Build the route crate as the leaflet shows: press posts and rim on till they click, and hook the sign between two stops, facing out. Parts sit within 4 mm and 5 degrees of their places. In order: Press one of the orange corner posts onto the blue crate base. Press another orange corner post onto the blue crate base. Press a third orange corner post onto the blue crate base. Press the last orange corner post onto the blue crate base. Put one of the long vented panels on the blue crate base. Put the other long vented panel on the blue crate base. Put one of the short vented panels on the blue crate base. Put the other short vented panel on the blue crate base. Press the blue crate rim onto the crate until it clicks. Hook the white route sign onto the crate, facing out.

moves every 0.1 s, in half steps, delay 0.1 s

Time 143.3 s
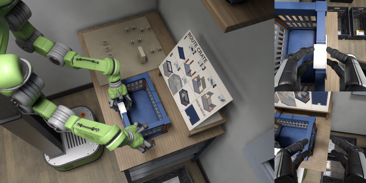C561 R506750328547584527549500413061t518461647i518538646m482538646r482462646e416733343 L477776375515590459406500467027t518521646i518478646m482478646r482522645e398735432

hold
Lt500492498i500512497m500512497r500489497
L498498501t500501500i500501500m500501500r500499500
Li500499500m500499500r500501500
L498496501t500501500i500499500m500499500r500501500
L496482501t500501500i500498500m500498500r500502500
L494464502t500502500i500498500m500498500r500502500
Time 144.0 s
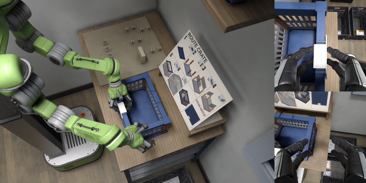C561 R506750328547584527549500413061t518461647i518538646m482538646r482462646e416733343 L477775375515590459406500467032t518524646i518476646m482476646r482524646e398735432

L485436507498496499500t500509500i500491500m500491500r500509500
L471416515496490499500t500514500i500486500m500486500r500514500e480484508
L447416527493480496500t500513500i500487500m500487500r500513500e452496521
L429426534490474495500e430506530
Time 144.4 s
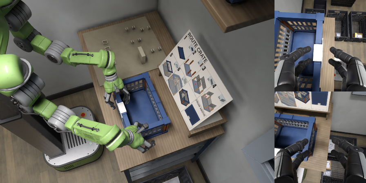C561 R506750328547584527549500413061t518461647i518538646m482538646r482462646e416733343 L473761377519589457408501461053t518535646i518466647m482466646r482534646e396732433

L428440532489474497500e432510529
Re502500499 L441452526491478497500e450516522
L460468519493486498500
L476480511496492501500
